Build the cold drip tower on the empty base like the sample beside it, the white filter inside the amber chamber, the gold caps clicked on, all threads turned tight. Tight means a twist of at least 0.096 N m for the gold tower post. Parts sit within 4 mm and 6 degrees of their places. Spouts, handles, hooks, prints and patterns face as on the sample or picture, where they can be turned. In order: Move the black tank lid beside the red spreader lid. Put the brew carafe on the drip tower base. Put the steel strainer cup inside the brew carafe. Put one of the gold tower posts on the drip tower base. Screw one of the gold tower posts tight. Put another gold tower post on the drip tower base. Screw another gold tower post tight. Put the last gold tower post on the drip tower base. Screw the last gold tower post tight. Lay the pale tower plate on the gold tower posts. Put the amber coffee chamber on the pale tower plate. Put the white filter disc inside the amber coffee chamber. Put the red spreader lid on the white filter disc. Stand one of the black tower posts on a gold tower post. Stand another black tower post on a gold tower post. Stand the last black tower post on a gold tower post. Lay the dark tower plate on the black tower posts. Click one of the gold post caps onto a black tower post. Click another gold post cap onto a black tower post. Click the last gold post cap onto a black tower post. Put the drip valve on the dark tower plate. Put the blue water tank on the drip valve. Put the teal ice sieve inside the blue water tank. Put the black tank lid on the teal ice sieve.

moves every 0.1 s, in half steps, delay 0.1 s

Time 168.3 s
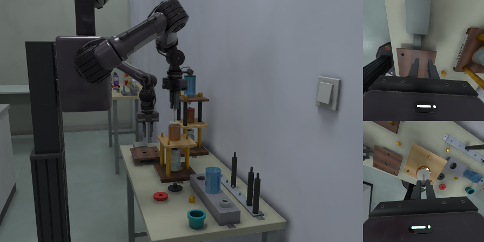C513 R495574617499600500571500429011e491481545 L459625683501600500597499526022e400521711

hold
R499500499
hold
hold
R498502496
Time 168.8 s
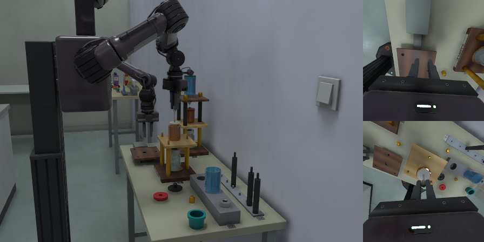C513 R495574617499600500571500429011e491482546 L459625683501600500597499526022e400521711

R498506496
R497514497
R497524497
R497536497
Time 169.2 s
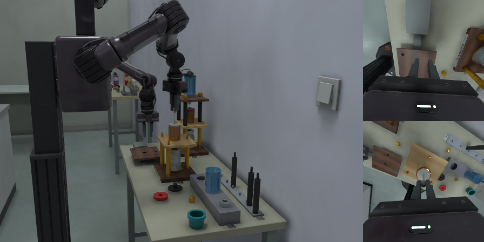C513 R495579617499600500571500429011e492483546 L459625683501600500597499526022e400521711

R497544497
R499548499
R499546499
R497536497
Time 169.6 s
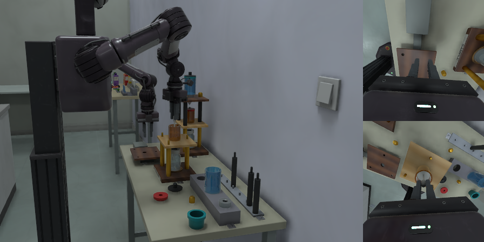C513 R495589618499600500571500429011e495489548 L459625683501600500597499526022e400521711

R498526496
R498516496
R499506499
R499502499
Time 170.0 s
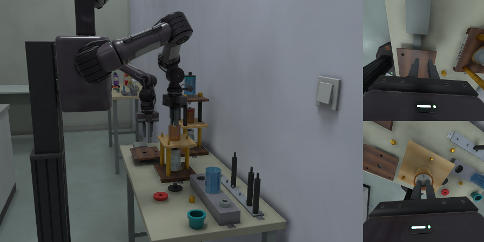C513 R495592617500600500571500429011e495491549 L459625683501600500597499526022e400521711

hold
hold
R499500499
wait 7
R497498497500500500513
hold
hold
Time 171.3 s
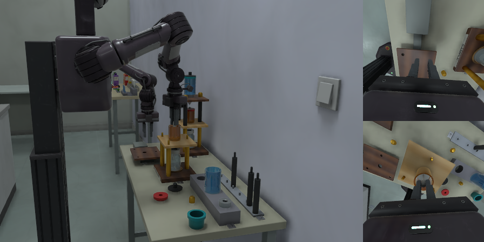C513 R495592617499600500571500429012e495491549 L459625683501600500597499526022e400521711

R500498497
hold
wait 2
R497496497
R497490497500500500540
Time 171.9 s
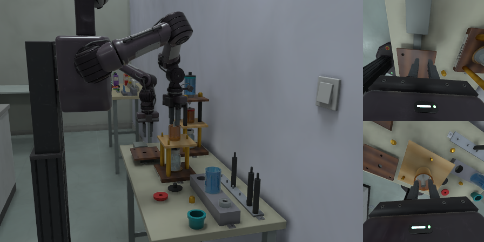C513 R495592617499600500571500429024e495491549 L459625683501600500597499526022e400521711

R497476489500502500540
R494466478500504500540
R488464455500508500540
R483472434500510500537
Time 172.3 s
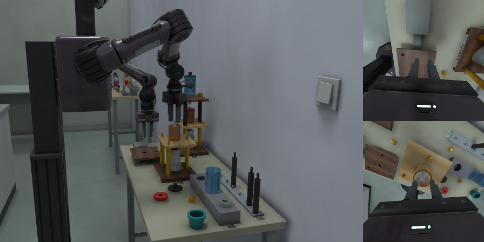C513 R494587614499600500569500428047e495487543 L459625683501600500597499526022e400521711

R479494414500514500500
R476518403500518500500
R476544403500520500500
R479562409500520500500e512530435
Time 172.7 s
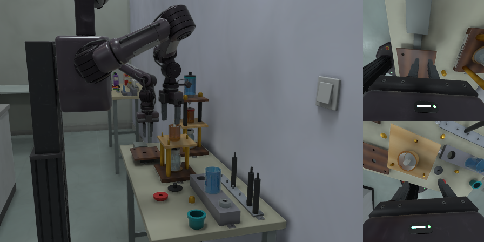C513 R489589593500600500558500419077e498489526 L459625683501600500597499526022e400521711

R482574414500520500500e511536445
R484580418500520500500e510544449
R485584423500518500500e509550456
R485586425500518500500
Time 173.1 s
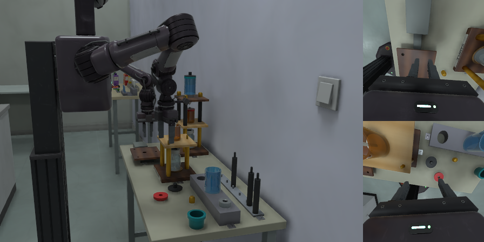C513 R486604577500600500547500412077e500499514 L459625683501600500597500526022e400521711

R488588428500520500500e506578442
R488590431500520500500e497604428
R490586438500516500500e488588437
R490576446499514499500e486574448
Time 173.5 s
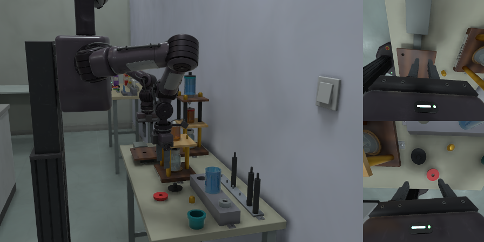C513 R484624562499600500534501406077e500517500 L459625683501600500597500526022e400521711

R493560461500512497500e482558461
R495544473501508499500e482542472
R498526487e490526485
R498514496500502500500e496518493
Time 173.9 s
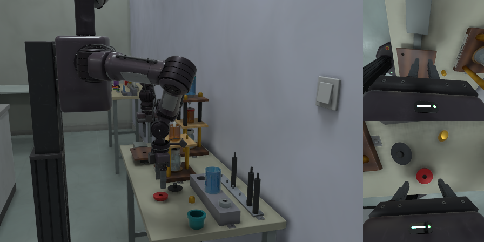C513 R482637555500600500527500404077e496527493 L459625683501600500597499526022e400521711

Re497512497
R499500499
hold
hold
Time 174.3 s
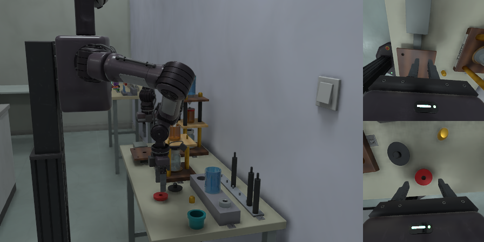C513 R483638554500600500526500403077e496529493 L459625683501600500597499526022e400521711

R499506499
R499516499
R499526499
R499534499
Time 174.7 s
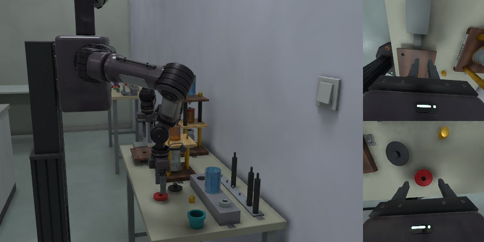C513 R482642554500600500526500404077e496531493 L459625683501600500597499526022e400521711

R499534499
R500528500501500499475
R500518500
R497510497
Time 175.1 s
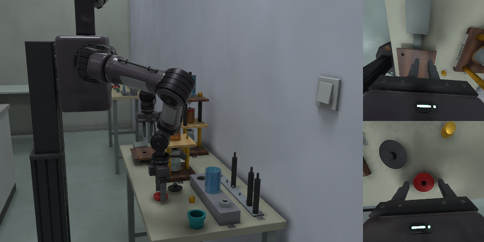C513 R483648555500600500526500403077e496534495 L459625683501600500597499526022e400521711

R499504499
hold
hold
hold
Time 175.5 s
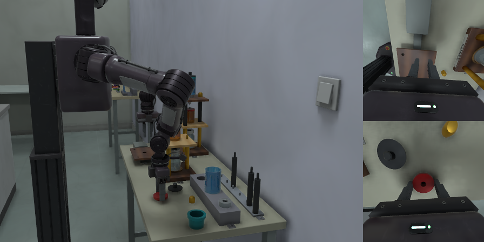C513 R483648555500600500526500403055e496535495 L459625683501600500597499526022e400521711

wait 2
R499496499
R500490500
R502474504
R500458511
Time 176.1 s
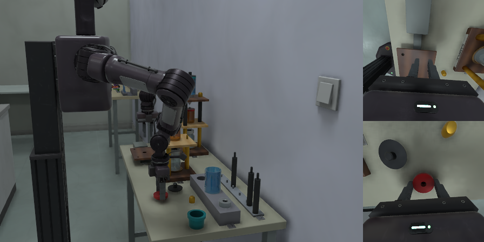C513 R483644556500600501526500403055e496533495 L459625683501600500597499526022e400521711

R502438521e510470512
R505420532e516458524
R508402544e518450531
R508392552e519448535
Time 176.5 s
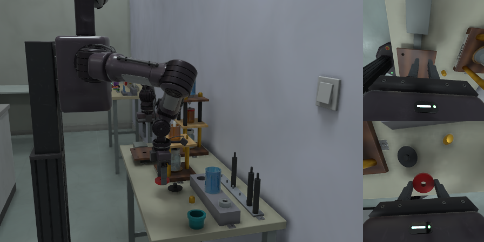C513 R484628562500600501526501403055e499525498 L459625683501600500597500526022e400521711

R510388556e517442543
R510390559e514420555
R510392565e507400562
R512396569e495392567
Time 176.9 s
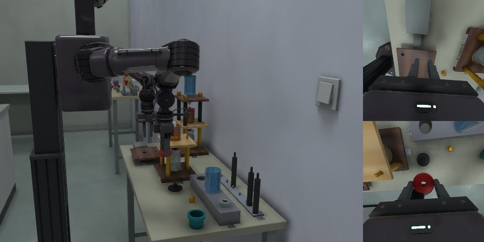C513 R487604576501600500526500403055e502507509 L459625683500600500597500526022e400521711

R513400576e488404568
R515410583e488434568
R518430591e488452577
R518450597e481456590
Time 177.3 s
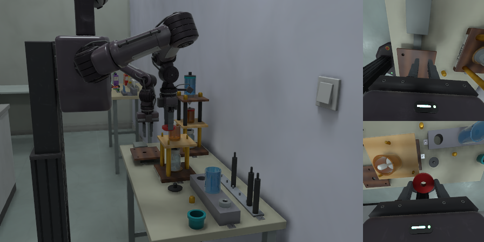C513 R491584597500600500526500403055e499491525 L459625683501600500597499526022e400521711

R518472597e483474591
R516492587e489498584
R512504566e493508565
R508510541
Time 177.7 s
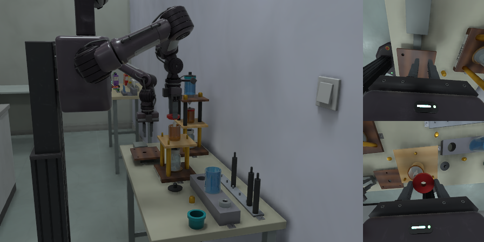C513 R494582614500600500526500403055e496488543 L459625683501600500597499526022e400521711

R503510520
R502506507
R500502500
hold
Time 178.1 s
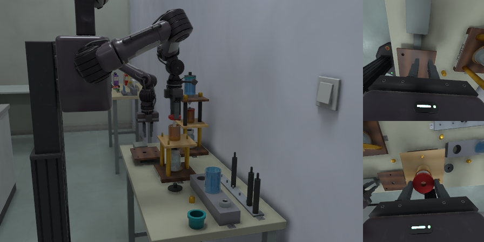C513 R495584617500600500526500403055e495489546 L459625683501600500597499526022e400521711

hold
R497502497
R497504497
R497510497
R497518497
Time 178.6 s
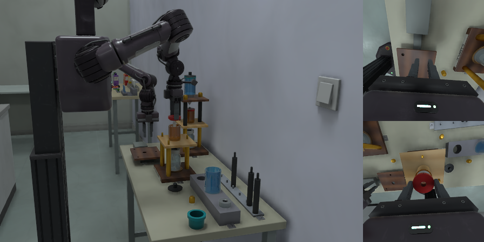C513 R495585617500600500526500403055e496490547 L459625683501600500597499526022e400521711

R500524497
R500526497
R497522497
R497518497
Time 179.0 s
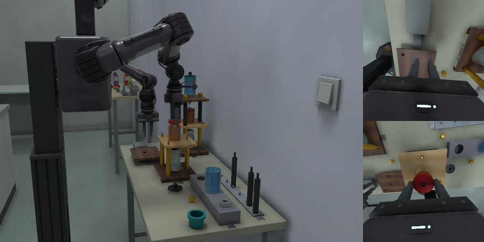C513 R495590617500600500526500403055e497493548 L459625683501600500597499526022e400521711

R497512497
R499506499
hold
hold
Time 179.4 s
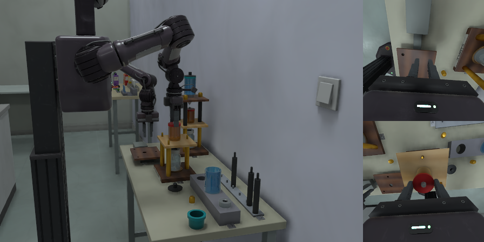C513 R495592617500600500526500403055e497494548 L459625683501600500597499526022e400521711

R498500496500500500513
hold
hold
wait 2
R499500499
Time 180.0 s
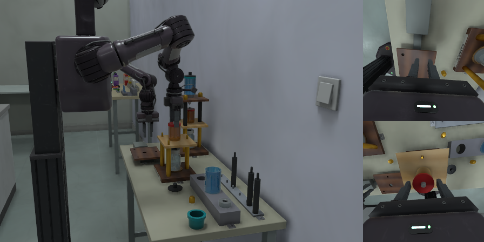C513 R495592617500600500526500403068e497494548 L459625683501600500597500526022e400521711

R499498499
R499494499
R500486497500502500464
R503470494500512500500
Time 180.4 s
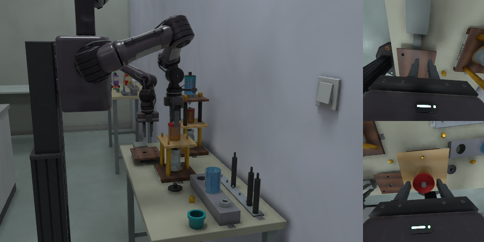C513 R495591618500600500526500403068e497493548 L459625683501600500597499526022e400521711

R510456490500526500500
R524444481501548499500
R540442472500570500500e492468470
R557450460500588500500e491466469
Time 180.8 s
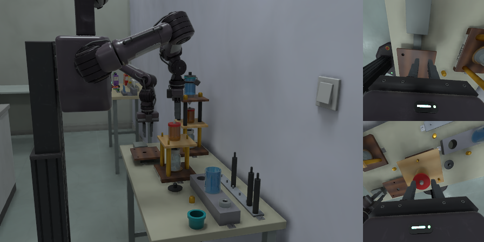C513 R502579613501600500482500402032e496488542 L459625683501600500597499526022e400521711

R572464453500598500500e493476466
R584486447500602500500e505498466
R588506443500602500500e506506473
R588522443500602500500e512518478
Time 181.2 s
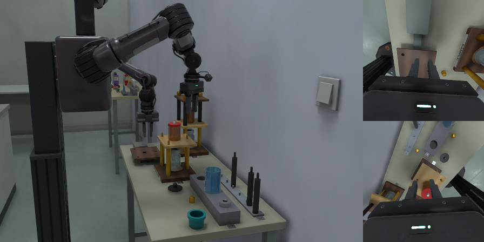C513 R521577602500600500418500443032e496486534 L459625683501600500597499526022e400521711

R585532445500604500500e518536481
R581542447500604500500e522548485
R579548446500602500500e521552490
R576554449499602499500
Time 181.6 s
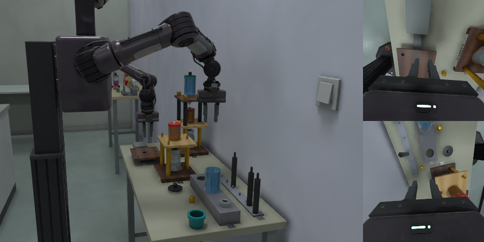C513 R537586592500600500400500508032e500495530 L459625683501600500597499526022e400521711

R572560453499602499500
R565560457501594499500
R557556460501584499500
R543548469499566499500
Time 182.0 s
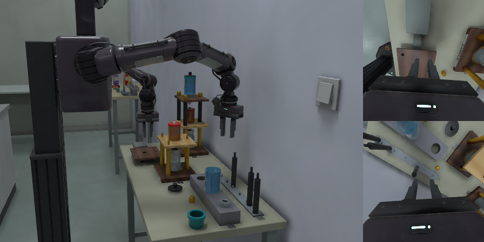C513 R552599582499600500431500572032e504508529 L459625683501600500597499526022e399521711

R528538479499546499500
R514524488501526499500
R506512494501510499500
R501504496
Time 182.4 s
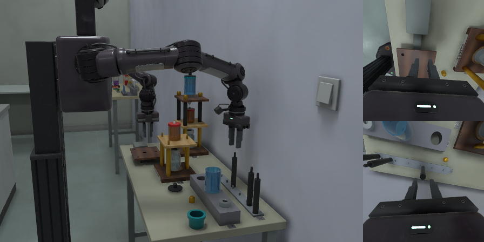C513 R557605580500600500449500586032e504514531 L459625683501600500597499526022e399521711

R498500496500500500500
hold
hold
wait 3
R496498496
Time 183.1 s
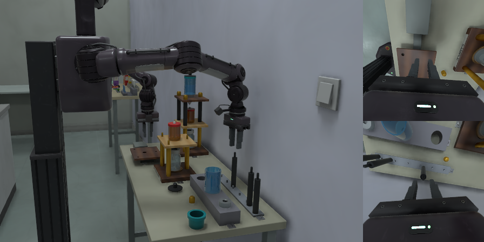C513 R557605580500600500449500586032e504514531 L459625683501600500597499526022e399521711

hold
R497498497
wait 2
R497508497
R497516497
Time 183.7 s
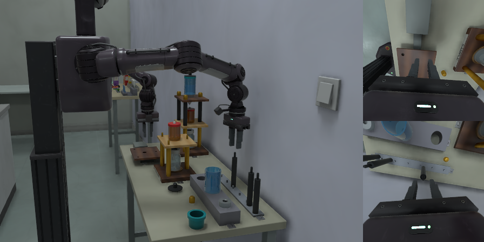C513 R557605580500600500449500586032e505514531 L459625683501600500597499526022e399521711

R497526497e502510510
R499532499501500499500
R499534499
R497530497500502500468
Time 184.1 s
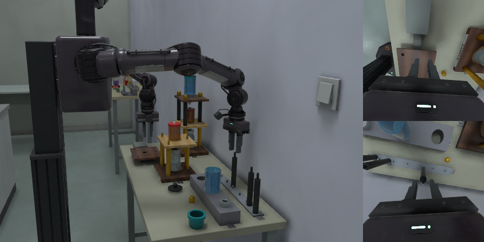C513 R557612580500600500449500586032e505517532 L459625683501600500597499526022e399521711

R497520497
R497510497501500499500
hold
R498500496
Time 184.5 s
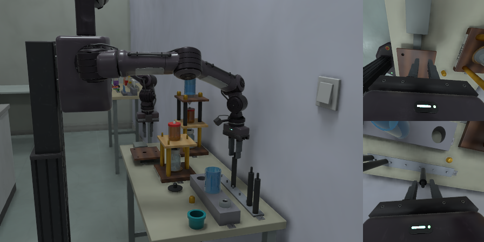C513 R557616580500600500450500587019e505519532 L459625683501600500597499526022e399521711

hold
hold
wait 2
R497496497
R497488497
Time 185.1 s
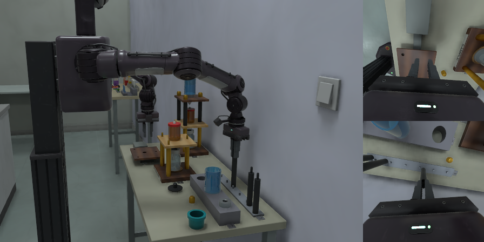C513 R557616579500600500450500587007e505519532 L459625683501600500597499526022e399521711

R497474500
R494458500
R487436505
R482416508
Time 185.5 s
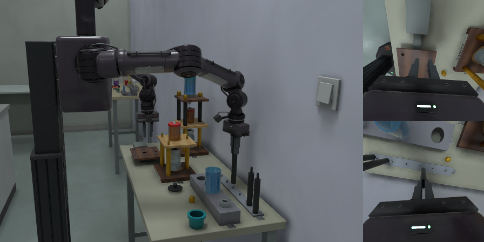C513 R556609580500600500450500587007e505514530 L459625683501600500597500526022e399521711

R469404518500496500500e492436503
R455398527499490501500e483416509
R443400537499484501500e478418512
R433406544500482500500e474424516
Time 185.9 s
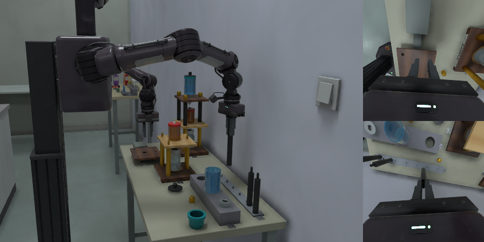C513 R547585587501600500444500583007e501497530 L459625683501600500597499526022e399521711

R425416550500478500500e469428521
R419422553501476501500e467432526
R415428555501476501500e470444529
R412434557500476500500e464446535
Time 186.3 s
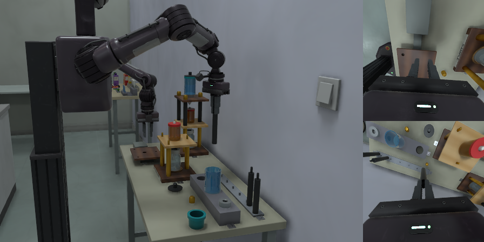C513 R530568599501600500430500572007e494482533 L459625683501600500597499526022e399521711

R411438559500474500500e463450539
R408440559500474500500e466460539
R405444559501476501500e459458541
R404450558501476501500e453460544
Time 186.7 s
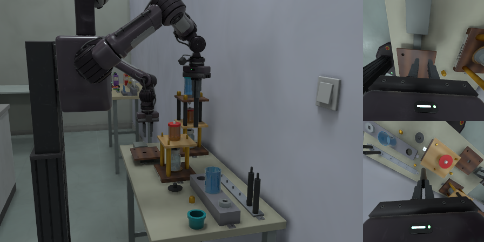C513 R513556611501600500419501559007e485471541 L459625683501600500597499526022e400521711

R402464556500474500500e462474543
R402482553500474500500e471488545
R411510548501476501500e486502541
R425538539501478501500
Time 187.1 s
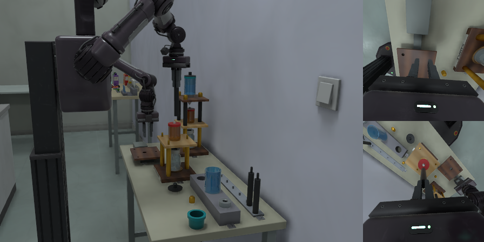C513 R491551624501600500409501542007e479468549 L459625683501600500597499526022e400521711

R445562525501480501500
R464572515501482501500
R480560506500486500500
R492544500500492500500
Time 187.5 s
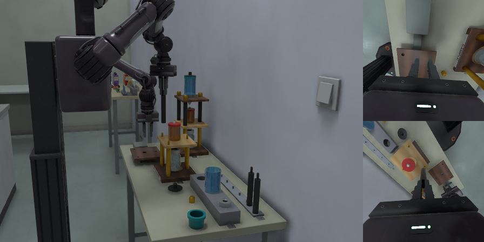C513 R481564629500600500404500529007e481474556 L459625683501600500597500526022e400521711

R496526499501496499500
R497512497
hold
R498500496
